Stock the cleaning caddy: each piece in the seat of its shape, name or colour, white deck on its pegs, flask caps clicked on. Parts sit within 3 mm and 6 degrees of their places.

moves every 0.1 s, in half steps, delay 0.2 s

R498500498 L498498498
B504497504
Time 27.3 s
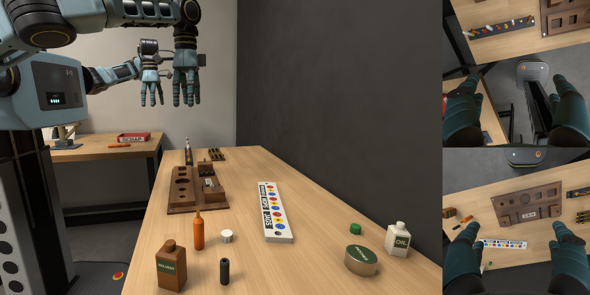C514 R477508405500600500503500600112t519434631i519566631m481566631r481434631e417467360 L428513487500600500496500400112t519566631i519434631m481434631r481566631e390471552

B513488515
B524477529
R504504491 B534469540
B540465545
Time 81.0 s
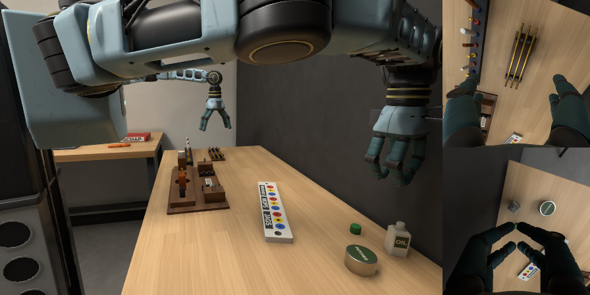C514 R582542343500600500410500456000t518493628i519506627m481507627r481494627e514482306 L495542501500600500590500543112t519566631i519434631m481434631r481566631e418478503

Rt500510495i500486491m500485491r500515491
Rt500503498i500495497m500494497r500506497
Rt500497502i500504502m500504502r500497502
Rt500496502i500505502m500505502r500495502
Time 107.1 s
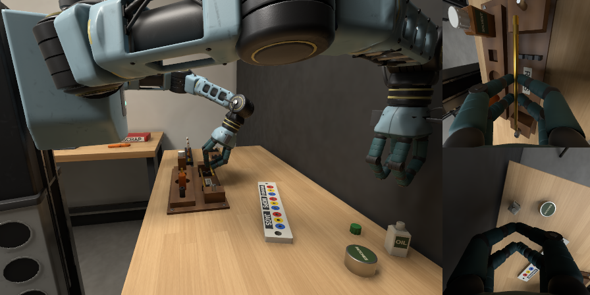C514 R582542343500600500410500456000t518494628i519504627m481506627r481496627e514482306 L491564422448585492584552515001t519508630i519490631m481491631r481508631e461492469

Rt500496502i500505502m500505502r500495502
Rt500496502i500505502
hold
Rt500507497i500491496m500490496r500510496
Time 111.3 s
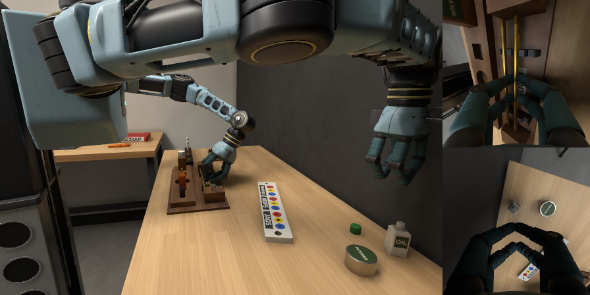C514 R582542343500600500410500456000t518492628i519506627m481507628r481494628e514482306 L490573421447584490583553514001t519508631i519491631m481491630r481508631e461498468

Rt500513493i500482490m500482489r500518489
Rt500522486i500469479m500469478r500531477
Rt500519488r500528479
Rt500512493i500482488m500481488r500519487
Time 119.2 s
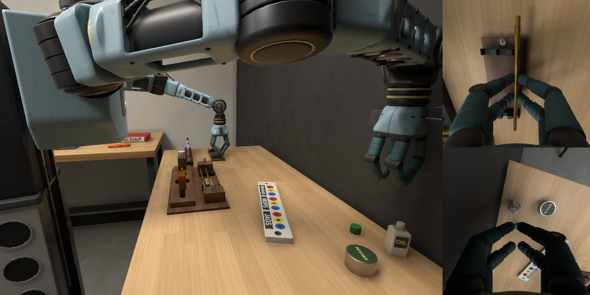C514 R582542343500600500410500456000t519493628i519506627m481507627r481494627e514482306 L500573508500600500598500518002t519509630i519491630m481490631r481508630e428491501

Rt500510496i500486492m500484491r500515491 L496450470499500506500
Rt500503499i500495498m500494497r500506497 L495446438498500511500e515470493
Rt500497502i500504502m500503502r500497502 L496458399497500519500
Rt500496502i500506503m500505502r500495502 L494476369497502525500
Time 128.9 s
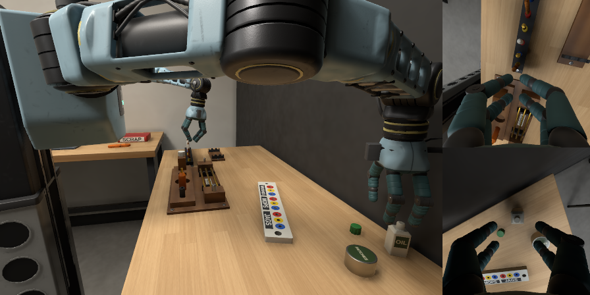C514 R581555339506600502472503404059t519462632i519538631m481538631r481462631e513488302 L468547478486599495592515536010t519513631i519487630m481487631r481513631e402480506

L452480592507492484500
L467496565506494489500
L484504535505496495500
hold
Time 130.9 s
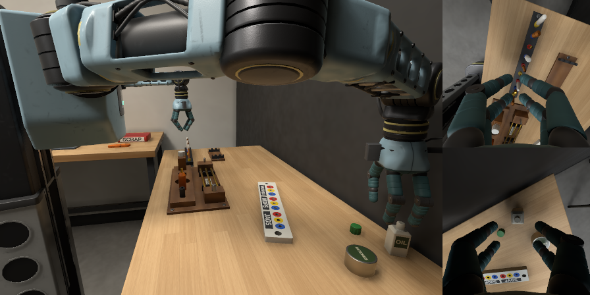C514 R581555339505600501472503404058t519463632i519537631m481537631r481464632e513488303 L456542499500600500590500543010t519513631i519487630m481487631r481513631e381487504

R506526497
R508542497 L510502498
R508554497
R502564502497492525500
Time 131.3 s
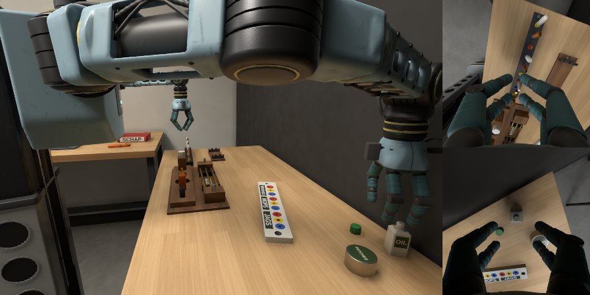C514 R581557339505600500470501404058t519463632i519537631m481537631r481464632e514489304 L455542500500600500590500543010t519513631i519487630m481487631r481513631e381487504

R509508496500500502500r500499500
hold
hold
hold
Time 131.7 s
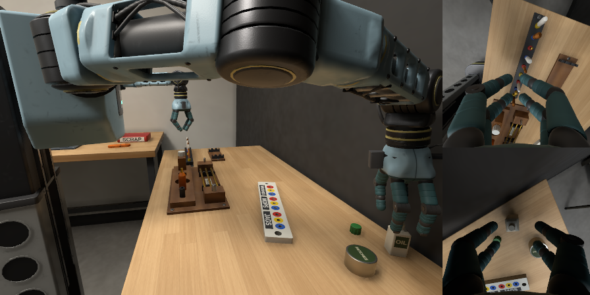C514 R583559339510599499471502404058t519463632i519537631m481537631r481463632e513489301 L457542499500600500590500543010t519513631i519487630m481487631r481513631e382487504

R502498489502504512500
R506500491503504506500
R502498491500504498500
R497494492495502495500
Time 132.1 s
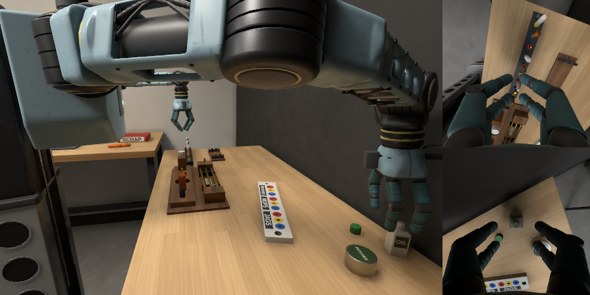C514 R583559339510600499471502404058t519463632i519537631m481537631r481463631e513489301 L457543500500600500590500543010t519513631i519487630m481487631r481513631e381487504

R489490498492500491500
R486490501491500485500
hold
hold
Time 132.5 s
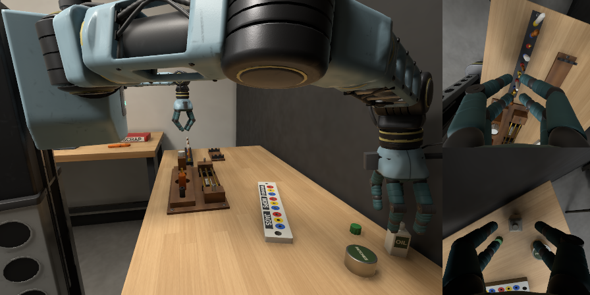C514 R583558338515599496470500405058t519463632i519537631m481537631r481463631e511488299 L458542499499600500590500543010t519513631i519487630m481487631r481513631e381488504

hold
R498500498500500500500
R498498500
hold
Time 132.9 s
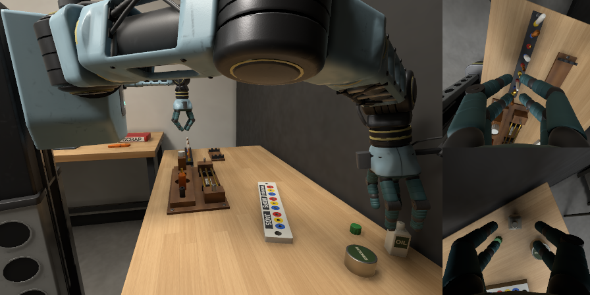C514 R582558338519598494470500405058t519463632i519537631m481537631r481463631e511488298 L457542499500600500590500543010t519513631i519487630m481487631r481513631e381487504

R496504501500498498500t500505500i500495500m500495500r500505500
R494518503499494492500
R492534503496494491500i500495500m500495500
R494544503t500506500i500495500m500495500r500505500
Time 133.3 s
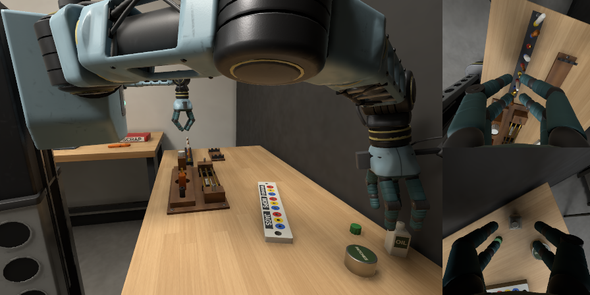C514 R582559339520598494471500404052t519466632i519534631m481534631r481466632e510488297 L457542499500600500590500543010t519513631i519487630m481487631r481513631e381488504

R496546501t500506500i500495500m500495500r500505500
R498542500t500506500i500495500m500495500r500506500
R498532500t500507500i500495500m500495500r500506500
R498520498t500507500i500495500m500494500r500506500
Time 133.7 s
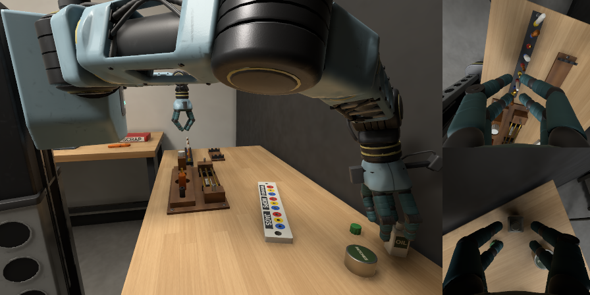C514 R581566339523597493473500404041t519473632i519529631m481529631r481471632e511491298 L457542499500600500590500543010t519513631i519487630m481487631r481513631e381487504

R498510498t500507500i500495500m500494500r500506500
Rt500507500i500495500m500494500r500506500
Rt500507500i500495500m500494500r500506500
Rt500507500i500495500m500494500r500506500
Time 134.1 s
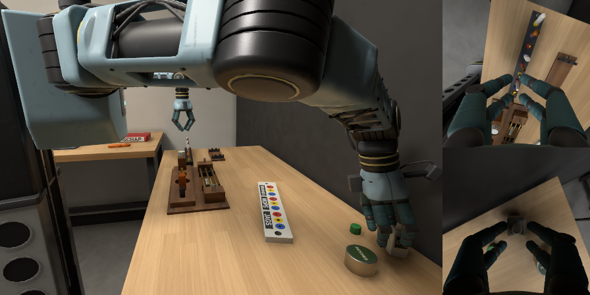C514 R581569339524597493473500404026t519482632i519524631m481522631r481478632e511492298 L457542499500600500590500543010t519513631i519487630m481487631r481513631e381488504

Rt500501499i500499500m500494500r500506500
Rm500494500r500506500
Rm500494500r500506500
Ri500499499m500494499r500506499
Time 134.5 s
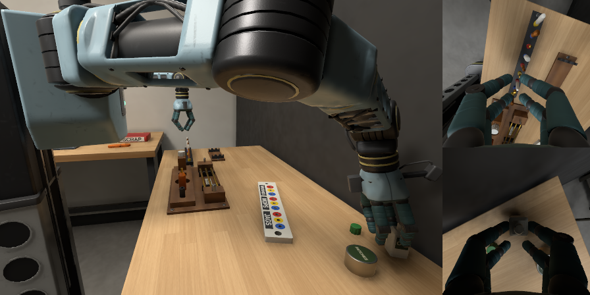C514 R581569339524597493473500404026t519483632i519524632m481516631r481484632e511492298 L457542499500600500590500543010t519513631i519487630m481487631r481513631e381487504

Rm500494500r500506500
Rm500495500r500506500
Rm500495500r500505500
Ri500499500m500495500r500505500
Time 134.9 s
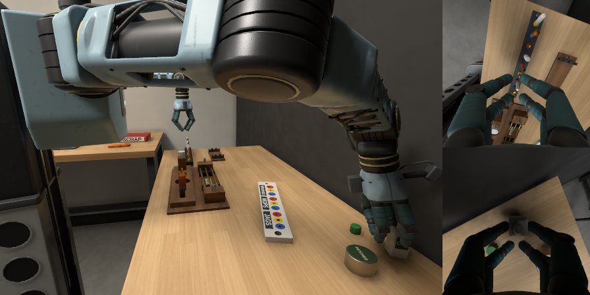C514 R581569339523597493473500404026t519482631i519524631m481510631r481491631e511492298 L457542499500600500590500543010t519513631i519487630m481487631r481513631e381487504

Rt500503499i500495499m500496498r500504498
Rt500508497i500488497m500490495r500510495
Rt500513495i500481494m500484491r500517490
Rt500513495i500480493m500483491r500518490
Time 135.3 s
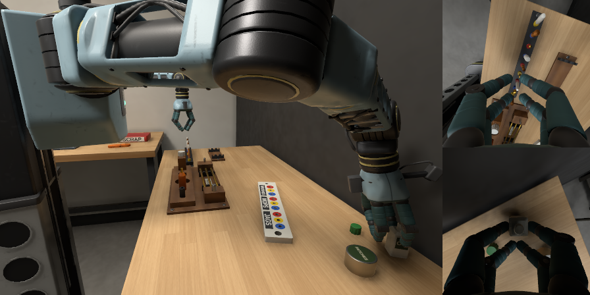C514 R581569339523597493473500404024t519483631i519524631m481507631r481494631e511492298 L457542499500600500590500543010t519513631i519487630m481487631r481513631e381488504

Ri500480493m500483491
R500496500
R498486500
R498472500
R482454512500492500500
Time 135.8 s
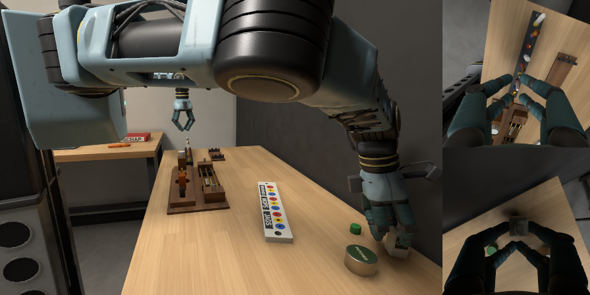C514 R581569339523597493473500404023t519484630i519523631m481506630r481495630e511491298 L457542499500600500590500543010t519513631i519487630m481487631r481513631e381488504

R457442530500478500500
R426446552500462500500
R400464574500450500500
R382484587500442502500e484490479
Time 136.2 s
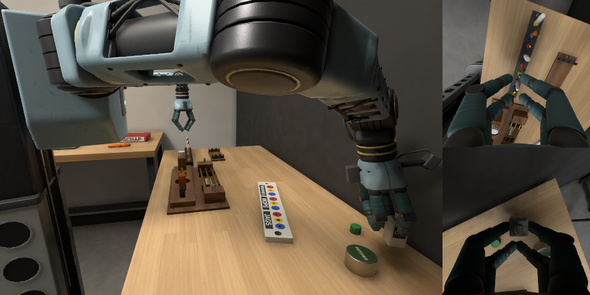C514 R578562342524597495480500402023t519484630i519523631m481506630r481495630e509489294 L457542499499600500590500543010t519513631i519487630m481487631r481513631e381487504

R375494592500438502500e492492489
R371500593500436502500e497494496
R371500595500434502500e506498509
R369502595500434502500e511498516
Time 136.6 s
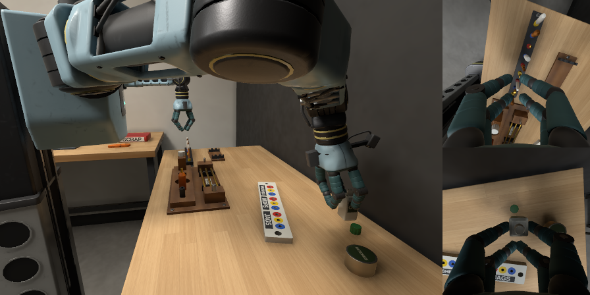C514 R559558356525597502512499401023t519484630i519523631m481506630r481495630e506487291 L457542499500600500590500543010t519513631i519487630m481487631r481513631e381487504

R369502595500434502500e520498531
R369502595500434502500
R371500595500434502500
R371500595500434502500
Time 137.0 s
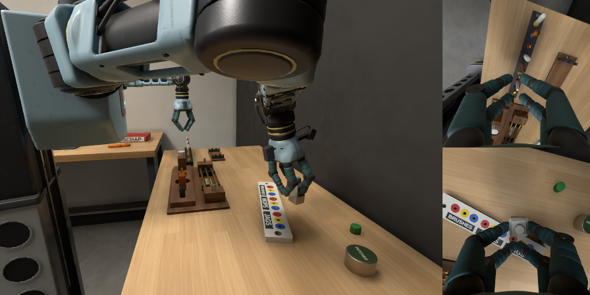C514 R537559372522597511548499412023t519484630i519523631m481506630r481495630e509487295 L457542499499600500590500543010t519513631i519487630m481487631r481513631e381488504

R371500595501436504500
R369500595501436504500e538496593
R371500595500434502500e535496603
R369502595500434502500e531496614
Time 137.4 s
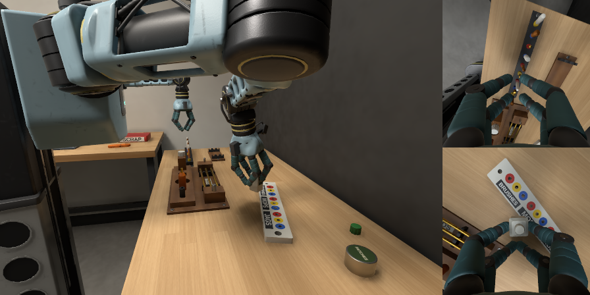C514 R516559389516597518577499436023t519484630i519523631m481506630r481495630e515487307 L457542499500600500590500543010t519513631i519487630m481487631r481513631e381487504

R371500595502434502500e521500626
R371500595502434502500
R371500595502434502500
R373502593500436502500
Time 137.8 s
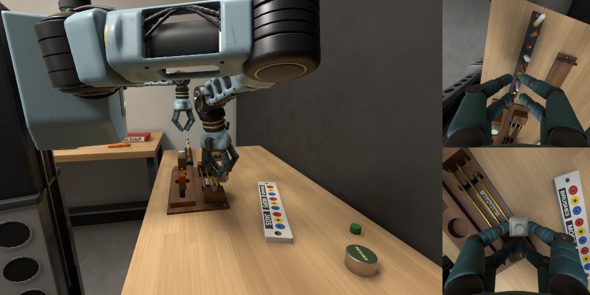C514 R494559405509597522595499469023t519484630i519523631m481506630r481495630e519486328 L457542500500600500590500543010t519513631i519487630m481487631r481513631e381488504

R380504587500440502500
R400510574502450502500
R428516552502464502500
R456518528502478502500
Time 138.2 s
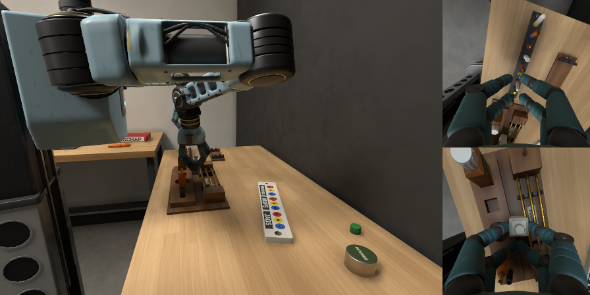C514 R474559420500597523600499505023t519484630i519523631m481506630r481495630e517488350 L457543500500600500590500543010t519513631i519487630m481487631r481513631e381488504

R478512512
hold
hold
Ri500479492
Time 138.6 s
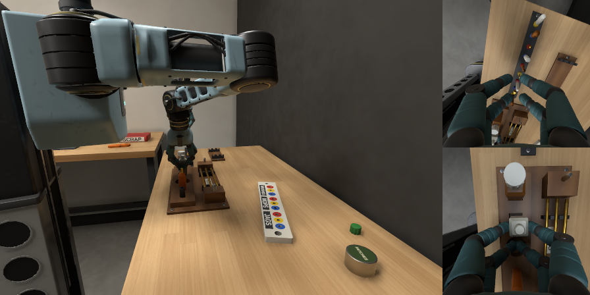C514 R466562426497597523598499518022t519484630i519523631m481506630r481495630e515490355 L457542500500600500590500543010t519513631i519487630m481487631r481513631e381488504

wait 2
R498500498
R496502501500502500500
R496506503
R498510500
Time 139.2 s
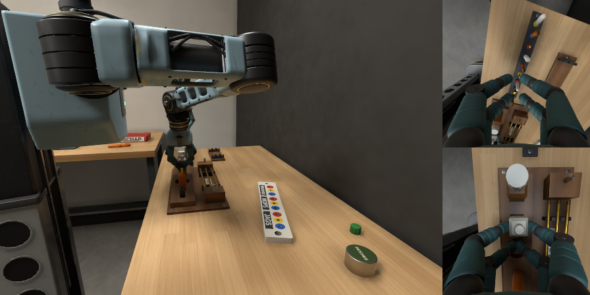C514 R466562426496597523598499518022t519484630i519523631m481506630r481495630e515490356 L457542500500600500590500543010t519513631i519487630m481487631r481513631e381488504

R500512498
R500512498
R500508498
hold
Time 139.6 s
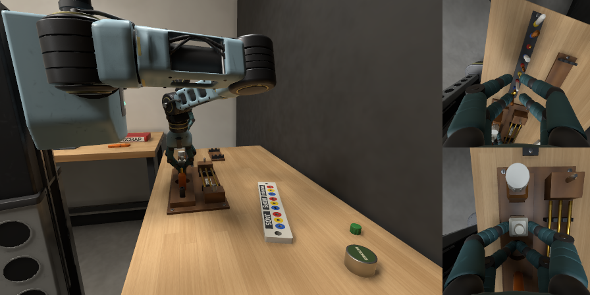C514 R466564426497597523599499517022t519484630i519523631m481506630r481495630e515491356 L457543500500600500590500543010t519513631i519487630m481487631r481513631e381488504

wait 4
R499500496
hold
hold
R499508496t500506498i500489497m500491496r500509496
R499514496t500501500i500501500m500501500r500501500
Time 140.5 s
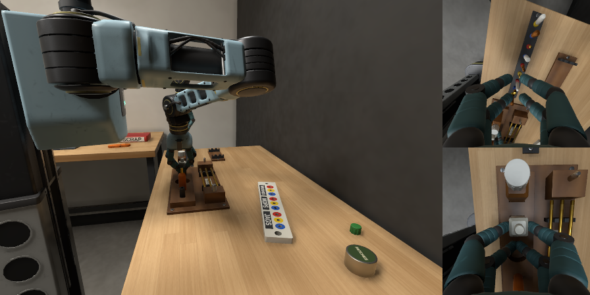C514 R466565426496597523599500517022t519484630i519523631m481506630r481495630e515492356 L457542500500600500590500543010t519513631i519487630m481487631r481513631e381488504

R500514498t500498500i500502500m500502500r500498500
R500506498t500496500i500504500m500504500r500496500
R500486498t500489500i500510500m500515500r500484500
R501466496t500481500i500516500m500523500r500476500
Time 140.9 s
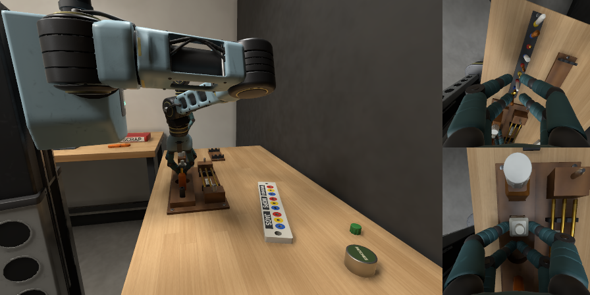C514 R466567426496597523599500517027t519482631i519525631m481508631r481493631e514493356 L457542500500600500590500543010t519513631i519487630m481487631r481513631e381488504

R510450490500504500500t500487500i500510500r500478500
R526446477498506500500t500494500i500502500
R560460452494512501500i500495500m500506500
R595480430489518504500t500501500i500495500e521476407
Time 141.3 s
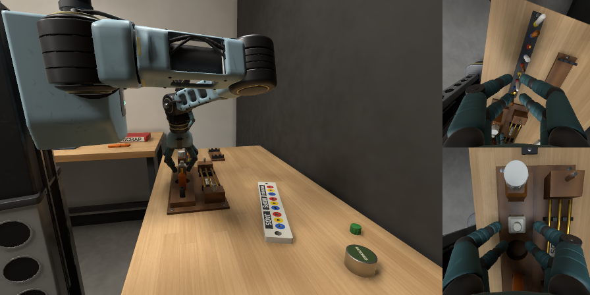C514 R467561425497597523599500516054t519467631i519537631m481528631r481472631e515489354 L457543500500600500590500543010t519513631i519487630m481487631r481513631e381488504

R620498411487524505500
R630506403485526505500
R634508400484526503500m500501500
R634510400484526503500
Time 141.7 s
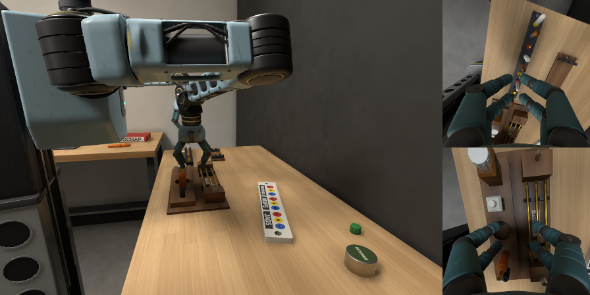C514 R483558414497598518600502505049t519467631i519533631m481531631r481468631e519486335 L457542500500600500590500543010t519513631i519487630m481487631r481513631e381488504

R634510400484526501500
R636510400484526503500
R636510398482528503500
R636510400484528503500e483496440
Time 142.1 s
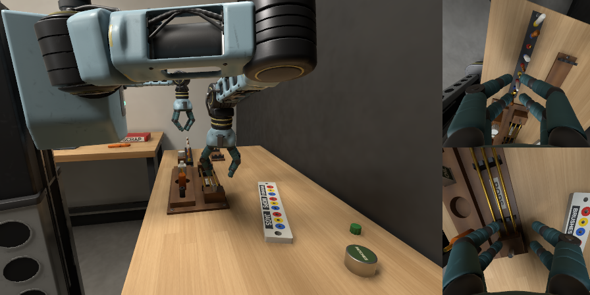C514 R506560398497599510599504490049t519467631i519532631m481532631r481468631e518486317 L457542500500600500590500543010t519513631i519487630m481487631r481513631e381488504

R636512398484526501500
R636510400484526501500
R636510400482526501500
R636510400482526501500
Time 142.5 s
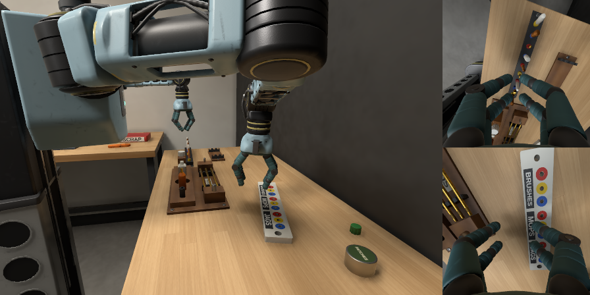C514 R529561382496600502597505474049t519467631i519532631m481532631r481468631e515486307 L457542499500600500590500543010t519513631i519487630m481487631r481513631e381488504

R636512400484526501500
R636510400484526501500
R628512403484526501500
R618514411486524501500
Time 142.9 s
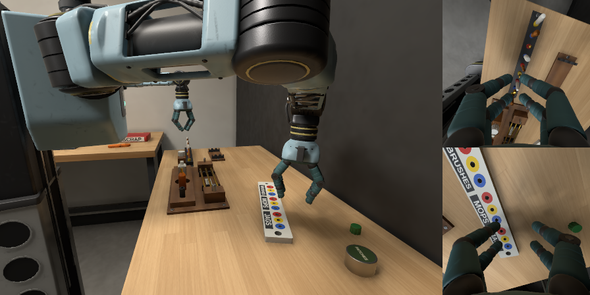C514 R552563365493600494591504460049t519467631i519532631m481532631r481468631e515488307 L457542499500600500590500543010t519513631i519487630m481487631r481513631e381488504

R591520430488518500500
R561524454491512498500
R530518474
R512510490
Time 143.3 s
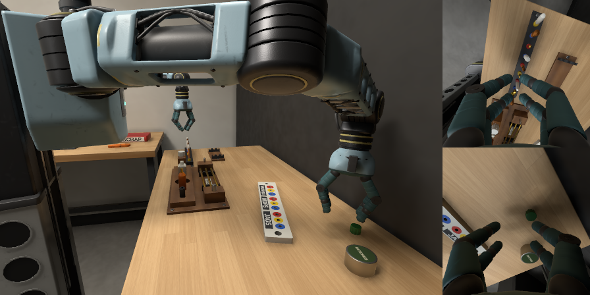C514 R571566352490599487585502448049t519467631i519532631m481532631r481468631e517492315 L457542499500600500590500543010t519513631i519487630m481487631r481513631e381488504

hold
R500500498
R500500498500500500500
hold
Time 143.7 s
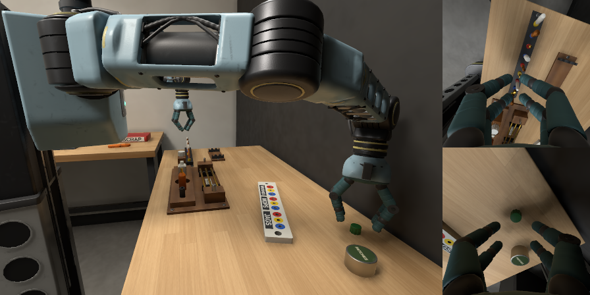C514 R574568350491599486584500446049t519467631i519532631m481532631r481468631e517492316 L457542499500600500590500543010t519513631i519487630m481487631r481513631e381488504

hold
hold
R498512500t500505500i500495500m500495500r500505500
R498524502498500500500e504508520
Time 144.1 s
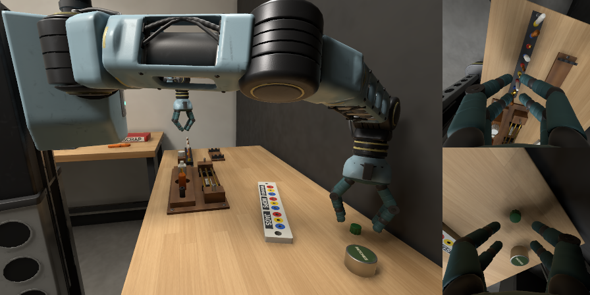C514 R574568350491599486584500446049t519467631i519532631m481532631r481468631e518492316 L457542499500600500590500543010t519513631i519487630m481487631r481513631e381488504

R498534502t500505500i500495500e504510524
R498534502t500505500i500495500m500495500r500505500e504512522
R498526498t500505500i500495500m500495500r500505500
R498516498t500505500i500495500m500495500r500505500
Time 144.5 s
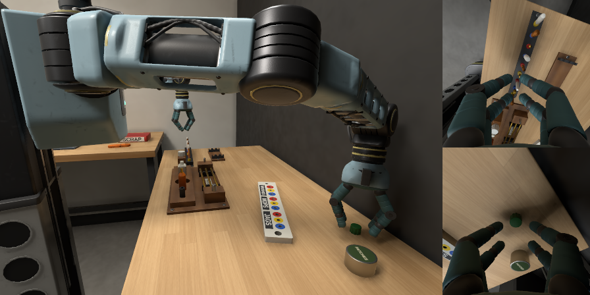C514 R574573350490598485584500446038t519473631i519527631m481527631r481473631e518494319 L457542499500600500590500543010t519513631i519487630m481487631r481513631e381487504

Rt500505500i500494500m500495500r500505500
R498502498t500505500i500495500m500495500r500505500
Rt500505500i500495500m500495500r500505500
Rt500505500i500495500m500495500r500505500
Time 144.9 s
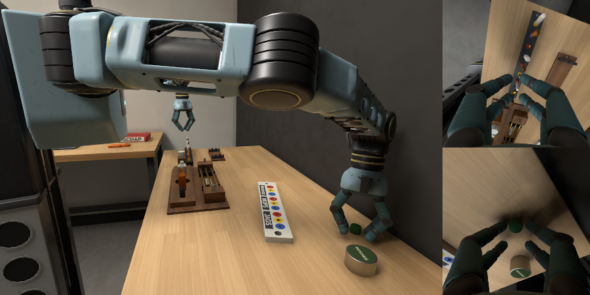C514 R574575350490598485584500446026t519479631i519521631m481521631r481479631e518495319 L457542499500600500590500543010t519513631i519487630m481487631r481513631e381487504

Rt500505500i500495500m500495500r500505500
Rt500502500i500497500m500495500r500504500
Rt500499500i500500499m500495500r500504500
Rm500495500r500504500
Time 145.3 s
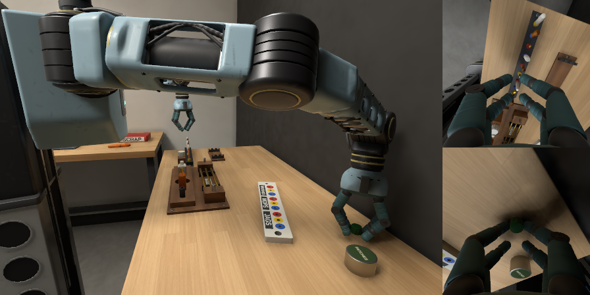C514 R574575350490598485584500446019t519483631i519518632m481516631r481484631e518495319 L457542499500600500590500543010t519513631i519487630m481487631r481513631e381487504

Rm500495500r500504500
Ri500499500m500495500r500504500
Ri500500501m500495500r500504500
Rm500495500r500504500
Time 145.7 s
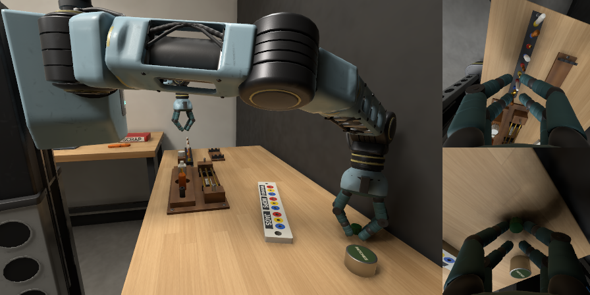C514 R574575350490598485584500446021t519482631i519519631m481510631r481488631e518495319 L457542499500600500590500543010t519513631i519487630m481487631r481513631e381487504

Rm500495500r500504500
Ri500500499r500505500
Rt500501500i500497499m500499500r500503500
Rt500505498i500491497m500494497r500505497
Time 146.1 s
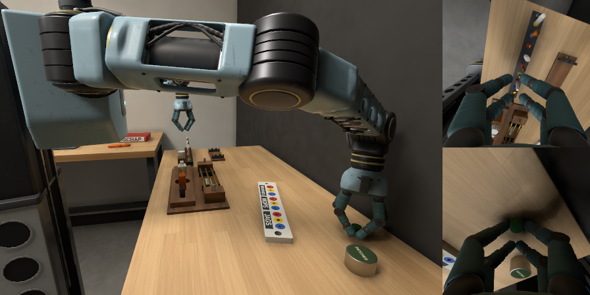C514 R574575350490598485584500446021t519482631i519519632m481506631r481492631e518495319 L457542499500600500590500543010t519513631i519487630m481487631r481513631e381487504

Rt500509497i500486495m500489494r500510494
R498494500t500511496i500483494m500485492r500514492
R492482503500498500500
R482472512t500509497r500513494
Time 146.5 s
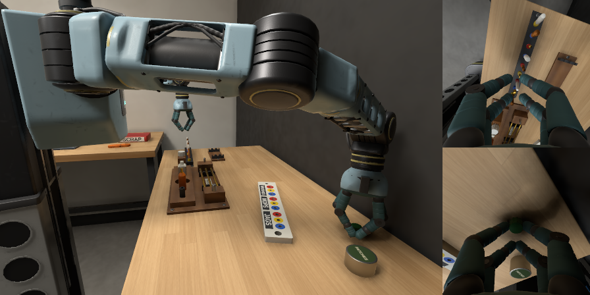C514 R574575350490598485584500446017t519484630i519516631m481505630r481493630e518495319 L457542499500600500590500543010t519513631i519487630m481487631r481513631e381487504

R453468531500496500500i500485494
R422470551500496500500
R397472570500494500500
R381476583500494500500
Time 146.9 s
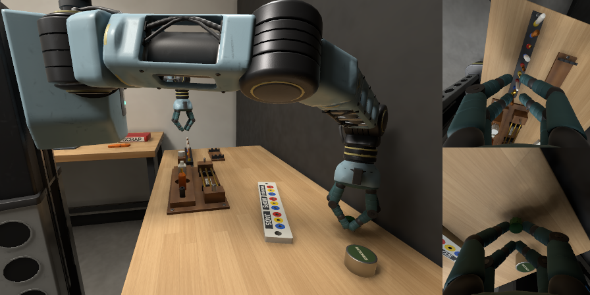C514 R568570354491598485586500448016t519484630i519516631m481505630r481493630e517491315 L457542499500600500590500543010t519513631i519487630m481487631r481513631e381487504

R372476589500494502500
R368476592500494502500
R368478590500494502500
R368478592500492502500e509486539
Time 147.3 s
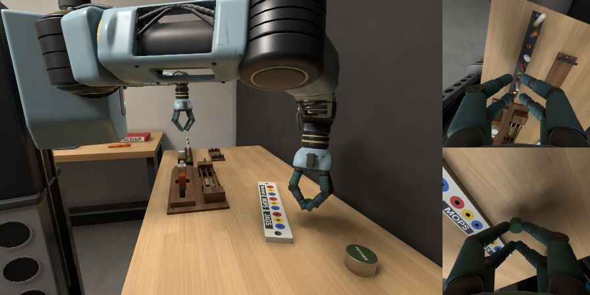C514 R547566369492598484587499451016t519484630i519516631m481505630r481493630e517488313 L457542499500600500590500543010t519513631i519487630m481487631r481513631e381487504

R368478592e510482553
R368476592500492502500e510486563 Le502500502
R368478590500494502500e509490572
R368476592500492502500
